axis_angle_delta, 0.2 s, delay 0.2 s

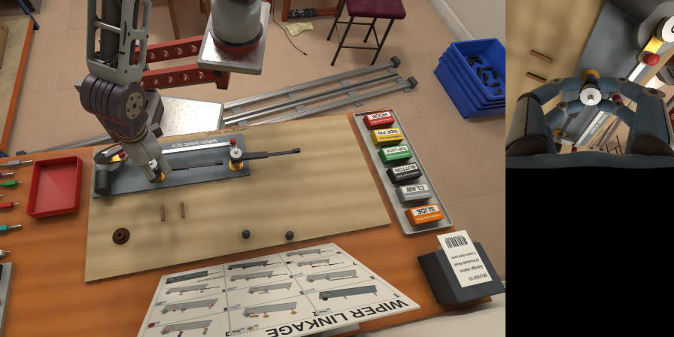R 156 -519 875, 0 0 -100, -71 70 0, 21, tips 19 -18 130, 18 19 130, -18 19 131, -18 -18 131. Base. Camera 405 -814 1508, 0 46 -89, 99 11 5

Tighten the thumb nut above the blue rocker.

position: 0.0 0.0 0.0; rotation: 0.00 0.00 1.00 53.2; thumb: 0.0 0.0 0.0; index: 0.0 0.0 0.0; middle: 0.0 0.0 0.0; ring: 0.0 -0.1 0.0
base: 0.0 0.0 0.0
